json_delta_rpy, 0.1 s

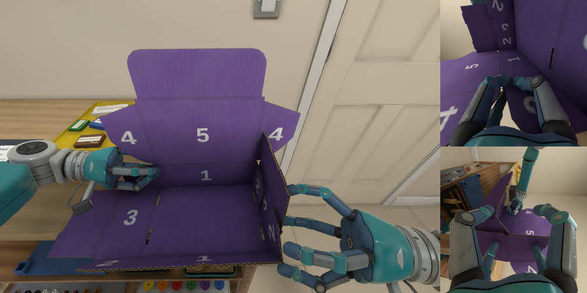R 274 -95 96, 22 97 -10, 68 -8 73, 91, tips 0 -49 123, 49 0 123, 0 56 122, -48 0 123. L 423 138 62, 9 -98 -19, -64 9 -77, 2, tips 0 8 121, 8 0 122, 0 -7 122, -6 0 122. Base. Head 0 40. Camera 158 0 351, 77 0 -64, 0 -100 0

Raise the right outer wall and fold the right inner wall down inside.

{"right": {"position": {"x": 7.6, "y": 3.5, "z": -0.5}, "rotation": {"roll": -1.2, "pitch": 0.4, "yaw": -1.3}, "grip": 0.58, "index": {"index_x": -2.1, "index_y": 0.0, "index_z": 0.0}, "middle": {"middle_x": 0.0, "middle_y": 1.1, "middle_z": -0.3}, "ring": {"ring_x": 2.0, "ring_y": 0.0, "ring_z": 0.4}}, "left": {"rotation": {"roll": 0.0, "pitch": -0.2, "yaw": 0.1}, "grip": 0.00}}
